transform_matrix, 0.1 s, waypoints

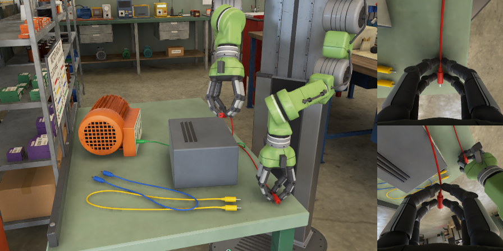R 435 -7 230, 32 17 -93, -13 98 13, 0, tips 18 -6 147, 18 10 147, -18 12 146, -18 -12 146. L 420 143 16, 0 0 -100, -65 76 0, 1, tips 19 9 148, 18 -8 148, -18 -13 147, -18 15 147. Base. Camera 1248 420 558, -77 -52 -37, -56 83 -1
right matrix: -0.937 -0.134 0.323 0.435 -0.081 0.982 0.171 -0.007 -0.341 0.134 -0.931 0.230; gripper: 0.000; thumb: 0.018 -0.006 0.147; index: 0.018 0.010 0.147; middle: -0.018 0.012 0.146; ring: -0.018 -0.012 0.146
left matrix: -0.757 -0.653 0.001 0.420 -0.653 0.757 -0.004 0.143 0.002 -0.003 -1.000 0.016; gripper: 0.001; thumb: 0.019 0.009 0.148; index: 0.018 -0.008 0.148; middle: -0.018 -0.013 0.147; ring: -0.018 0.015 0.147
base: 0.000 0.000 0.000

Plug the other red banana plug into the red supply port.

right matrix: -0.938 -0.138 0.318 0.436 -0.087 0.982 0.169 -0.007 -0.336 0.131 -0.933 0.229; thumb: 0.018 0.005 0.143; index: 0.018 -0.006 0.141; middle: -0.018 0.000 0.141; ring: -0.018 -0.001 0.142
left matrix: -0.757 -0.654 0.007 0.418 -0.654 0.757 0.000 0.144 -0.006 -0.005 -1.000 0.010; gripper: 0.000; thumb: 0.019 -0.003 0.142; index: 0.018 0.008 0.140; middle: -0.018 0.002 0.141; ring: -0.018 -0.001 0.141
